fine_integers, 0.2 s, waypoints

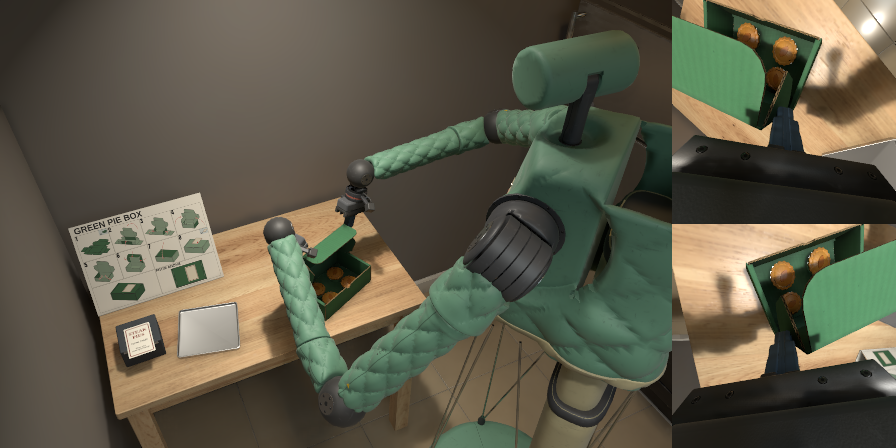R 683 -151 172, 8 29 -95, 23 92 30, 0. L 720 76 173, -2 -30 -95, 7 95 -30, 0. Base. Camera -87 1062 1466, 42 -62 -66, -85 -53 -3
68276,-15085,17248,3771,30393,4710,0,71973,7603,17257,-1169,-30988,4776,0,0,0,0

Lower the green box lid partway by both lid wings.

68241,-15008,17119,3764,30419,4774,6,71842,7496,17091,-1186,-30947,4812,0,-14,4,-3
